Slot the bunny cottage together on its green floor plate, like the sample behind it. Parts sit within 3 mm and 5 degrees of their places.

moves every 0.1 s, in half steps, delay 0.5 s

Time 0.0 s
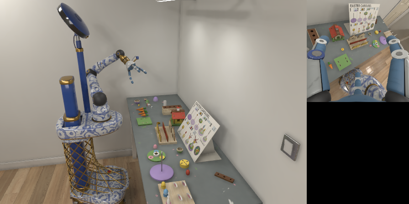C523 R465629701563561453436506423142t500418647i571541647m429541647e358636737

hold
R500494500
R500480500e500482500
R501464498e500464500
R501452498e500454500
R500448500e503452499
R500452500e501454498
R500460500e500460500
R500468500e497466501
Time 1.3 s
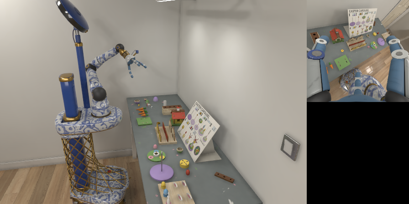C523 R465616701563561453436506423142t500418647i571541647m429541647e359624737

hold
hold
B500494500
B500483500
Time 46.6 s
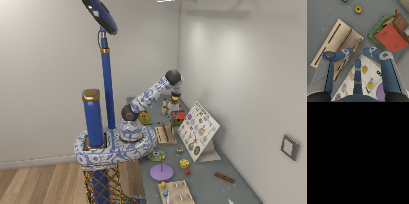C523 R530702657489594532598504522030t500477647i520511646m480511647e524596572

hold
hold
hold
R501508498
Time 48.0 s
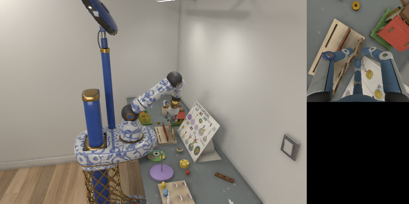C523 R530711657489594533599506516030t500477647i520511646m480511647e526600574

Rt500506500i496498500m505497500
hold
Rt500506499i496498500
Rt500506499i496498500m505497499
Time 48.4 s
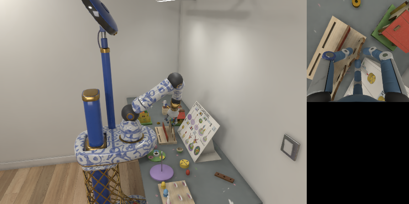C523 R530715657489594533599506516030t500477647i520511646m480511647e528602577

Rt500506500i496498500m505497500
Ri496497500
Rt500505500i496497500m504498500
Rt500499500i496497500m500500499
Rt500499499i495497499
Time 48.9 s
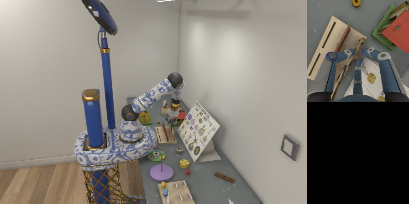C523 R530715657489594533599506516019t500483647i516509646m485509647e528602577

Ri495496499
Ri495497499m499500500
Ri495497500
Ri495497500
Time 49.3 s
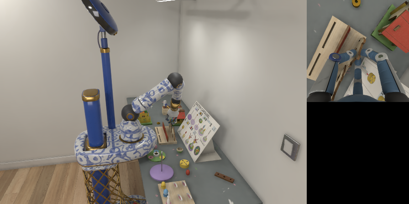C523 R530715657489594533599506516010t500488647i512508647m489507647e528602577

Rt500504499i497497498m503498499
Rt500508497i493494494m508495496
Rt500512495i489492491m512493493
Rt500511494i489491491m511494493
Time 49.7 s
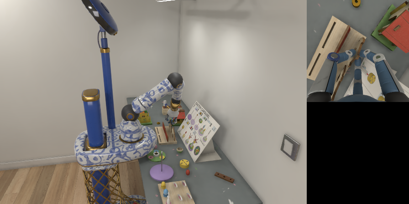C523 R530715657489594533599506516009t500486647i508505647m488507646e528602577

Rt500511494i489491492m510494494
hold
hold
R500492500i490491493
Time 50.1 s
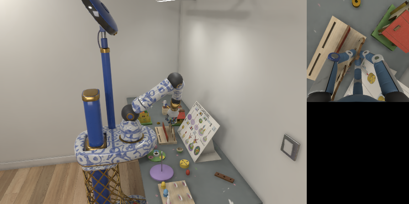C523 R530715657489594533599506516004t500487647i505505646m491505645e528602577

R500480500
R498458499498502495500e480470491
R494440504496502489500e461450498
R480436515495504482500e440436522
R466440531495504478500e423432545
R447460551497502481500
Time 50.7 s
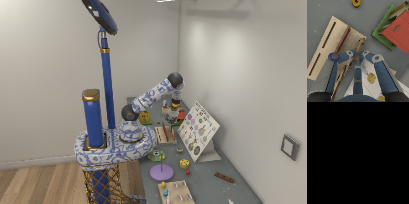C523 R530715657489594533599506516003t500488646i504505646m492505644e527602577

R433476567499502488500
R426486572499500493500
R425488574501498498500
R424492573504496502500
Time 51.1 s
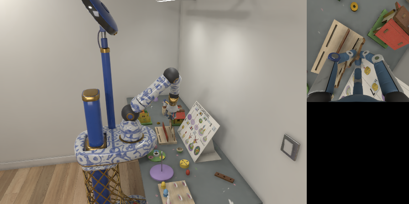C523 R529704658497595531599498514003t500488646i504505646m492505644e519592577

R426494572504494506500
R425494574502492510500e504526545
R427494575502492514500e514536543
R432496570503492519500e519542541
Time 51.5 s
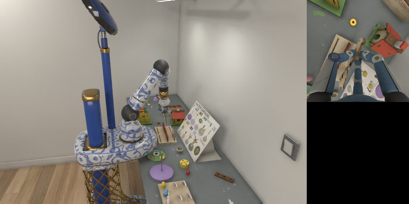C523 R516698671507595530599489512003t500488646i504505646m492505644e506585591

R437498564502492521500e521546538
R452500549502492516500e517538530
R472502529501494512500
R486500511
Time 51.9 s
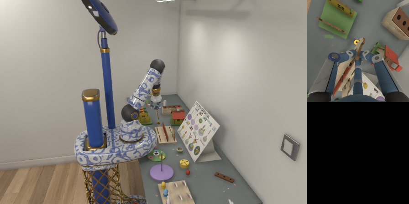C523 R500696687503595531598492516003t500488646i504505646m492505644e502588602

R497500503
Rt500512494i491491493
hold
hold
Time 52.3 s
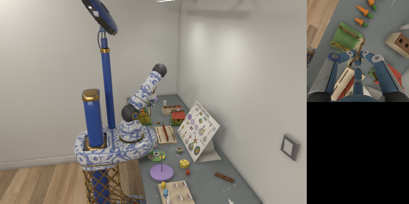C523 R486696700489594531598504522003t500488646i504505646m492505644e506597611

hold
hold
R503504499
R503512499502500501500
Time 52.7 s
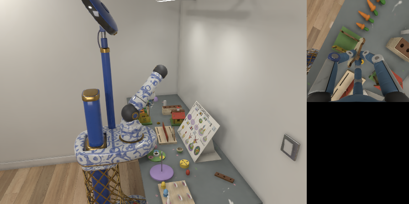C523 R484696702486594531597507523002t500488646i504505646m493505644e507598612

R503524499
R501530498
R501532498
R501528498i491492494
R500516500
hold
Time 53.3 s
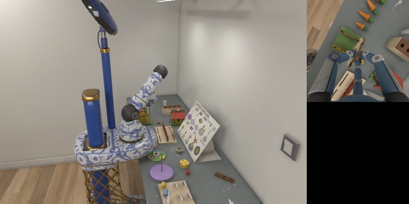C523 R485697702486594532597507523002t500488646i504505646m493505644e507599612

hold
hold
hold
R498500499501500498500
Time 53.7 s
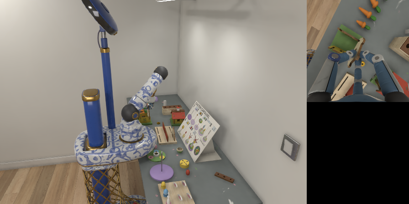C523 R485704702486594532597507523002t500488646i504505646m493505644e508601614

R498504499
R498506499
R500510500
R501510498
R501510498
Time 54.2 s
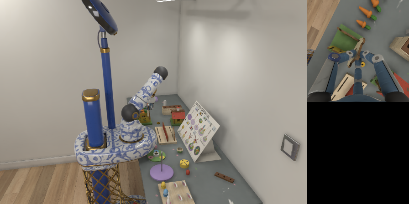C523 R485705702486594532597507523003t500488646i505505646m493505644e507602614

R500510500
R500510500
R498510499
R498510499
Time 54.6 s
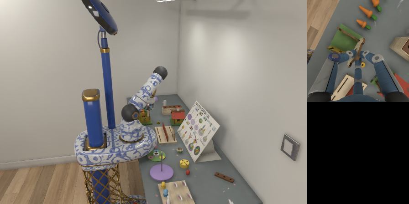C523 R484706702487594533597506523003t500488646i505505646m493505644e507602615

R500510500
R500510500
R501510498
R501510498
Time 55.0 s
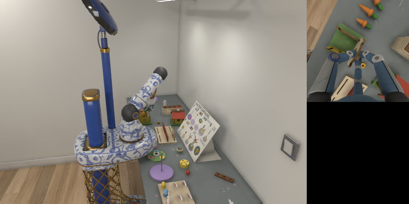C523 R485708702487594532597506523003t500488646i505505646m493505644e507603616

R500510500
R500510500t500512493i492491494
R500506500
hold
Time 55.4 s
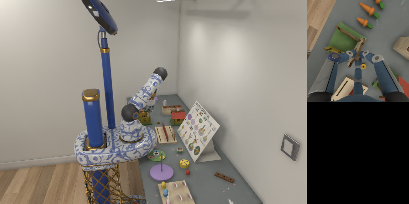C523 R484711702486594533597506523003t500488646i505505646m493505644e507604617

hold
Rt500506497i496496497m505497497
Rt500500501i499500500m501500500
Rt500499500i501500500m499500500
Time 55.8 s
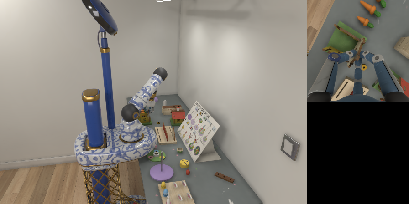C523 R484713702487594533597506523003t500488646i505505646m493505644e507605618

R500502500t500499500i501501500m498501500
Rt500498499i502501500m498501500
Ri503501500m498501500
Rt500495500i510504500m496502501
Rt500496500i509503500m495502501
Rt500498500
Rm497501501
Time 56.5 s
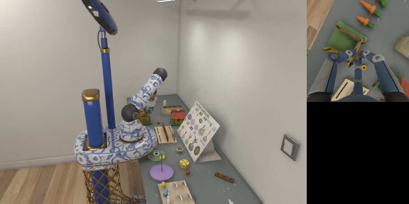C523 R484713701487594533597506523006t500486647i506506646m491506645e507605618

hold
hold
R500490500
R500480500m499500500
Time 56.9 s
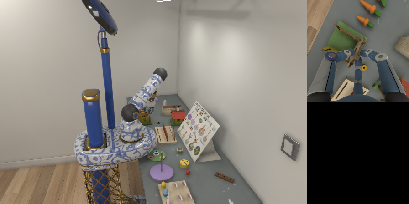C523 R484713702487594533597506523016t500482646i513509646m488508645e507605618

R501462498e505486483
R502448496
R513446482500502500500
R523454464t500497500i503501500m497502500
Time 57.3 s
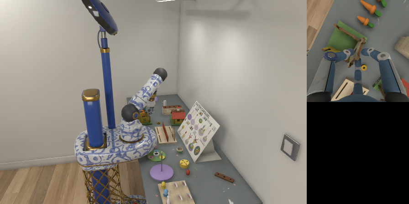C523 R484713702487594533597506523020t500481646i516510646m485509646e507605618

R538470440t500496500i504502500m496502500
R553488421500502500500
R559498412e530478423
R560502409500502500500
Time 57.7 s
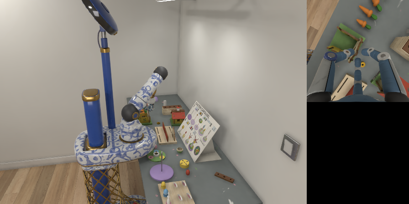C523 R485705701487594533597506523021t500481646i516510646m484509646e507602615

R561504407497502501500
R560502409497504501500
R558502408
R559502406500502500500e518496414
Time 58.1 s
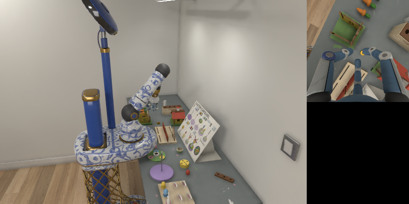C523 R494699687488593533598505521028t500478646i519511646m481511646e510594602

R560502409500502500500e517502411
R560504409498502499500e512506413
R560504409498502499500
R561502407498504499500
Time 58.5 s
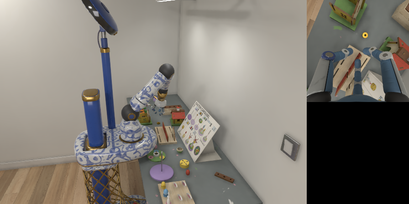C523 R507700668488594533598506519029t500478646i520512646m480511646e515590585

R559504412
R552506418
R538506440
R525506463498502499500
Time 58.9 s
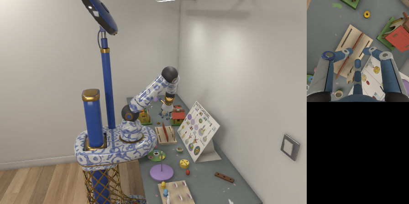C523 R520701648489594533598505518029t500478646i520512646m480511646e519590567

R512504483
hold
hold
R500500500
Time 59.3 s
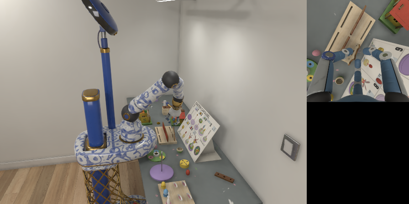C523 R532701630489594534599506516029t500478646i520512646m480511646e519592549

Re505506494
hold
hold
hold
R500508500
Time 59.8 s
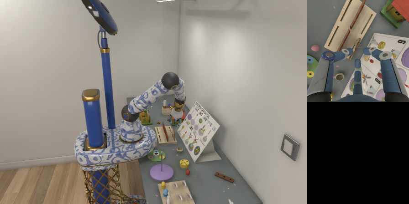C523 R534702626490594533599505515029t500478646i520512646m480511646e518593546

R498518499
R497528501
R497536501
R498542499
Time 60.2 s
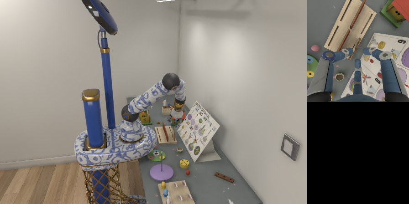C523 R534702626490594533599505515029t500478646i520512646m480511646e519594545

R498542499
R500532500500500500500
R500522500
hold
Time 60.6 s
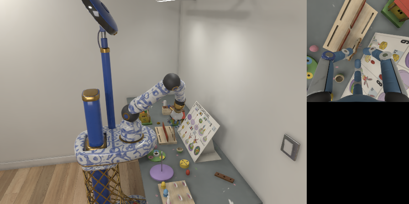C523 R534706626490594533599505515029t500478646i520512646m480511646e520595546

hold
hold
R500500500t500504500i496498500m504498500
hold
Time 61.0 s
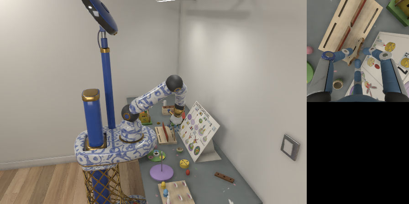C523 R534714627489594533599506515029t500478646i520512646m480511646e524598550

Rt500504500i496498500m504498500
Rt500504500i496497500m504498500
Rt500504500i496497500m504498500
Rt500504500i496497500m504498500
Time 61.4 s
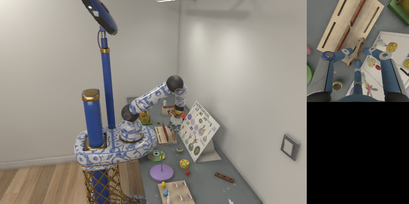C523 R534715626490594533599506515029t500478646i520512646m480511646e525599550

Rt500504500i496498500m504498500
Rt500504500i496498500m504498500
Rt500500501i495497500m504497500
Rt500499500i495497500m500499500
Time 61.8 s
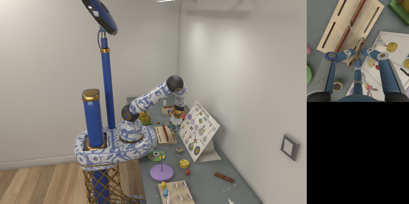C523 R534715626490594533599506515018t500483646i515509647m485508646e525599550

Ri495496500
Ri494496499
Rt500506498i495496496m506496497
Rt500510496i491494493m512494494
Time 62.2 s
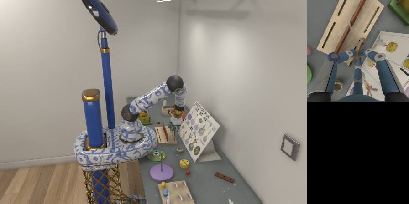C523 R534715626490594533599506515010t500487647i511507647m489507647e525599550

Rt500513494i488492490m515492491
hold
Rm512493493
Ri489492492
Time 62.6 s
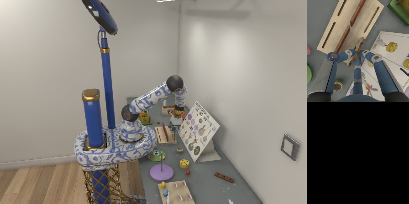C523 R534715627490594533599506515007t500485647i506504648m489506647e525599550

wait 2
R500490500
R500476500
R499452502
R499434508
R497434531
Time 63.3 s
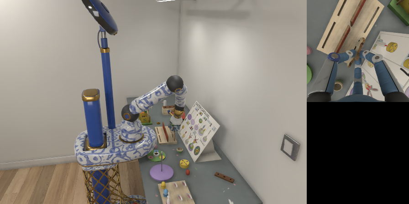C523 R534715626490594533599506515002t500487646i505504646m494504645e525599550

R494444558499498502500e497490523
R487462584
R480476598502498501500
R467480604
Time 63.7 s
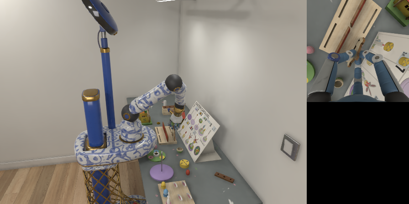C523 R534710627490594533599505515002t500487646i505504646m494504645e522596549

R453482600502498501500e501498577
R438482591500496500500e494494572
R429482580
R418482571503498499500
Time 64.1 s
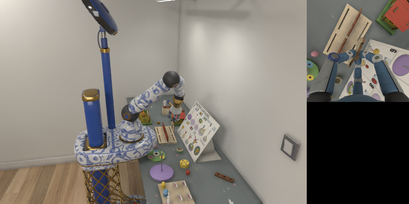C523 R532698638489594532599506516002t500487646i505504646m494504645e520593553

R410482565503498499500
R406482559502498501500
R405482556
R406486554500496500500e465492554
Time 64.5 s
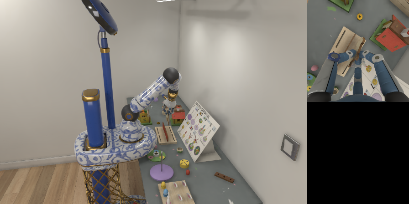C523 R523695659488594532598506518002t500487646i505504646m494504645e520592570

R406492554e468500558
R409504558
R409516558502498501500
R415526558
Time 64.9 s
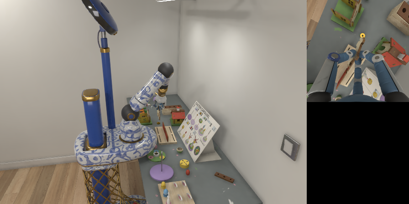C523 R504691673488594533598505519002t500487646i505504646m494504645e513588584

R425528554502498501500
R445524541
R466516527500498500500
R486506511
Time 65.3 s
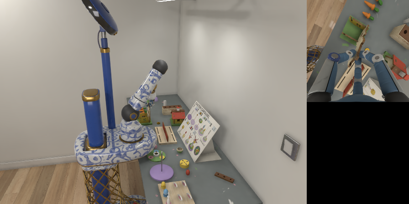C523 R484690685488594532598505521002t500487646i505504646m494504645e505587597

R497500503
hold
hold
hold
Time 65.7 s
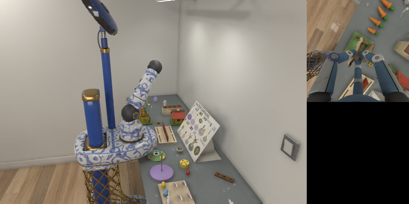C523 R468695696487594532597506522002t500487646i505504646m494504645e497591611

hold
hold
R502504501497502501500
R503510503493502501500
R503520503493500501500
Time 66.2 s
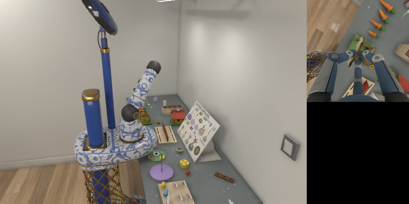C523 R466696698487594532597505523002t500487646i505504646m494504645e496592613

R500530500
R498532499
R500528500
R500516500
R501506498
hold
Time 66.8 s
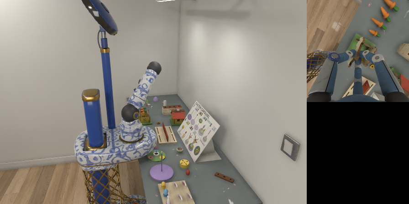C523 R466698698487595529597507522002t500487646i505504646m494504645e497594615

hold
hold
R498500499
R498504499
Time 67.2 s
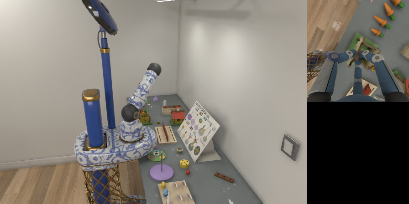C523 R466704698487595529597507522002t500487646i505504646m494504645e497596618

R500508500e507508503
R500510500
R501510498
R500510500
R500510500
